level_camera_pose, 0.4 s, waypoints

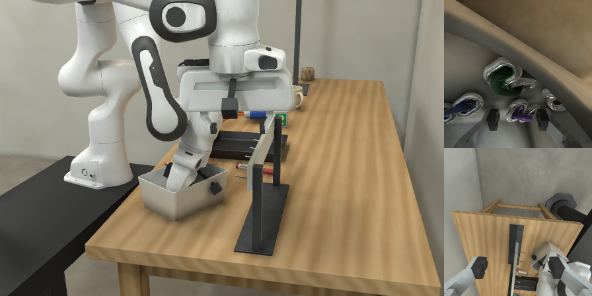R 26 289 886, 5 100 4, -99 4 14, 80. L -130 613 1265, -36 92 -14, -17 -21 -96, 48. Camera 639, 0 35 94, 100 1 0
R507572472505600504401504514080 L468653566464592486483479404048

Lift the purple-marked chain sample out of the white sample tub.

R507572471 L467654567461591491482483403048
